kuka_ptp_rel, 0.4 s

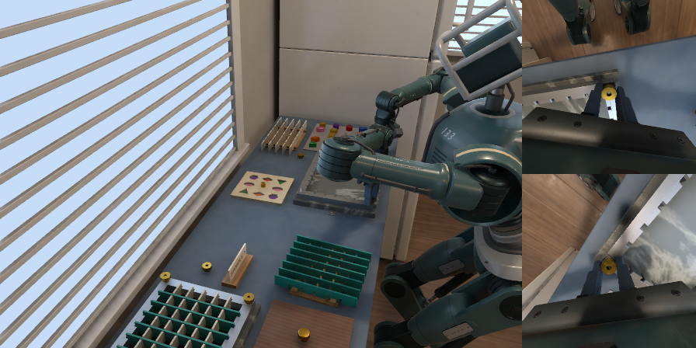R joints 83 83 -88 140 -94 88 98, 290 -293 55, 0 0 -100, 65 76 0, 24. L joints 100 12 -102 120 94 -77 -96, 288 -14 55, 0 0 -100, 39 92 0, 23. Torso joints 287. Base. Camera 234 1137 799, 28 -81 -51, -95 -32 -1

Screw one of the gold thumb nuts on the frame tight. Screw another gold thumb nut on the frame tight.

R: PTP_REL {A1 -1.88, A2 0.04, A3 2.00, A4 0.24, A5 -0.33, A6 0.35, A7 38.07}
R: GRIP(10.9)
L: PTP_REL {A1 -1.52, A2 0.38, A3 1.26, A4 -0.05, A5 -0.71, A6 -1.57, A7 -38.29}
L: GRIP(10.8)
